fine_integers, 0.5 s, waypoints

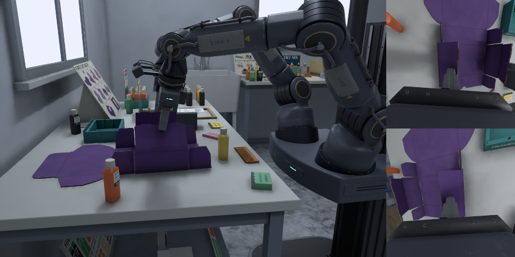R 598 -122 132, 17 32 -93, -1 -94 -33, 0. L 598 95 137, 17 -27 -95, -10 -96 26, 0. Base. Camera 663 909 353, -17 -95 -27, -98 18 0
59755,-12197,13175,-27992,546,-2444,0,59833,9495,13717,28555,-1111,2602,0,0,0,0

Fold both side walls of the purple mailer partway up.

59723,-8329,13312,-27353,592,-2527,0,49395,11725,15822,28158,-15172,3816,0,7,4,1
